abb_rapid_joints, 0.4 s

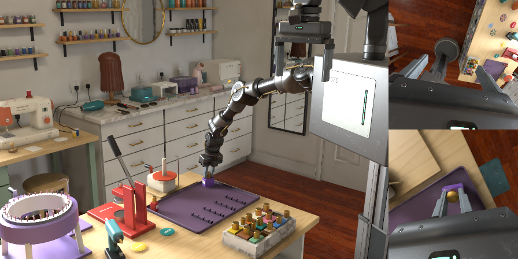R joints 39 71 -113 46 -16 13 -10, 238 -827 64, 4 -25 -97, -99 -16 0, 25. L joints 161 16 -122 105 -66 63 -160, 400 149 724, 0 0 -100, 45 -89 0, 110. Torso joints 914. Base. Camera 981 989 881, -33 -90 -28, -94 35 -1
T_ROB_R: MoveAbsJ [38.9,71.2,-112.8,46.3,-16.4,12.5,-9.7], vmax, fine, tool0;
T_ROB_R: g_MoveTo 24.6;
T_ROB_L: MoveAbsJ [160.8,15.8,-122.0,104.8,-65.7,63.0,-160.1], vmax, fine, tool0;
T_ROB_L: g_MoveTo 110.0;
Set_torso [913.9];
Set_base [0.0,0.0,0.0];

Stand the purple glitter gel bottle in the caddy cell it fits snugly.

T_ROB_R: MoveAbsJ [47.3,80.0,-111.3,59.6,-24.7,5.8,-12.4], vmax, fine, tool0;
T_ROB_R: g_MoveTo 0.0;
T_ROB_L: MoveAbsJ [160.9,15.9,-122.0,105.0,-65.7,62.9,-160.1], vmax, fine, tool0;
Set_base [0.1,-0.1,0.0];
